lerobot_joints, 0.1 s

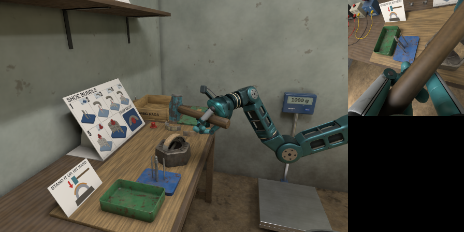R joints 11 55 94 52 -73 130, 735 17 178, 74 24 -62, -33 -68 -65, 18, tips 0 27 97, -14 -8 119, 7 -4 139. Torso joints 406. Base. Camera 783 730 501, 3 -94 -35, -100 -3 -2
{"j1.pos": 10.6, "j2.pos": 54.7, "j3.pos": 94.0, "j4.pos": 51.9, "j5.pos": -72.9, "j6.pos": 130.4, "grip.pos": 12, "thumb_x.pos": 0.0, "thumb_y.pos": 26.7, "thumb_z.pos": 96.7, "index_x.pos": -14.0, "index_y.pos": -8.1, "index_z.pos": 118.8, "middle_x.pos": 7.4, "middle_y.pos": -4.3, "middle_z.pos": 138.6, "t1.pos": 406.4, "forward.pos": 0.0, "left.pos": 0.0, "turn_left.pos": 0.0}

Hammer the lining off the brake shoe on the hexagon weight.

{"j1.pos": 10.3, "j2.pos": 54.4, "j3.pos": 95.3, "j4.pos": 51.3, "j5.pos": -73.4, "j6.pos": 128.6, "grip.pos": 20, "thumb_x.pos": 0.0, "thumb_y.pos": 20.2, "thumb_z.pos": 111.3, "index_x.pos": -22.2, "index_y.pos": -12.6, "index_z.pos": 102.1, "middle_x.pos": 20.5, "middle_y.pos": -11.7, "middle_z.pos": 122.7, "t1.pos": 406.9, "forward.pos": 0.1, "left.pos": 0.0, "turn_left.pos": 0.0}
